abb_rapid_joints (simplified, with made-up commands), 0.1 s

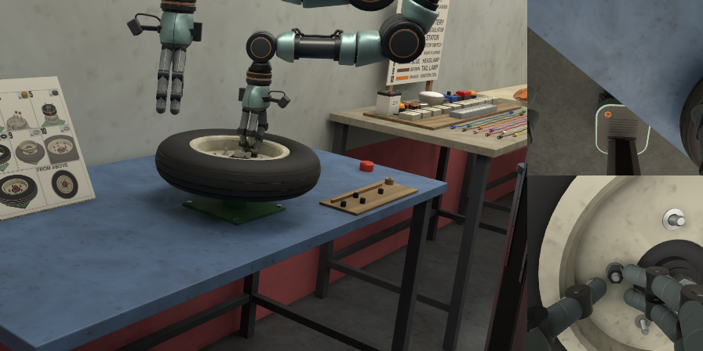R joints 13 11 73 11 -87 -67, 486 -321 145, 0 0 -100, 44 90 0, 13, tips 0 -16 145, 12 14 146, -12 15 146. L joints 49 -15 46 -10 -96 101, 638 90 314, 0 0 -100, 0 -100 0, 126, tips 0 75 145, 12 -74 147, -12 -74 147. Torso joints 939. Base. Camera 506 1303 528, -3 -96 -27, -100 1 9
T_ROB_R: MoveAbsJ [13.3,10.8,73.1,10.5,-86.8,-67.3], v10, fine, tool0;
T_ROB_R: g_MoveTo 13.3;
T_ROB_R: Set_thumb [0.0,-15.9,145.1];
T_ROB_R: Set_index [11.5,14.2,146.1];
T_ROB_R: Set_middle [-11.5,14.6,146.5];
T_ROB_L: MoveAbsJ [49.2,-15.1,45.7,-9.9,-95.7,100.6], v10, fine, tool0;
T_ROB_L: g_MoveTo 126.1;
T_ROB_L: Set_thumb [0.0,75.1,145.4];
T_ROB_L: Set_index [11.5,-74.1,146.5];
T_ROB_L: Set_middle [-11.5,-74.1,146.5];
Set_torso [938.6];
Set_base [0.0,0.0,0.0];

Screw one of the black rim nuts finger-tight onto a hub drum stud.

T_ROB_R: MoveAbsJ [13.5,10.3,73.0,9.9,-86.8,-96.6], v30, fine, tool0;
T_ROB_R: g_MoveTo 13.5;
T_ROB_R: Set_thumb [0.0,-15.3,145.0];
T_ROB_R: Set_index [11.5,14.0,146.4];
T_ROB_R: Set_middle [-11.5,14.7,146.4];
T_ROB_L: MoveAbsJ [49.2,-15.1,45.7,-9.9,-95.8,100.6], v10, fine, tool0;
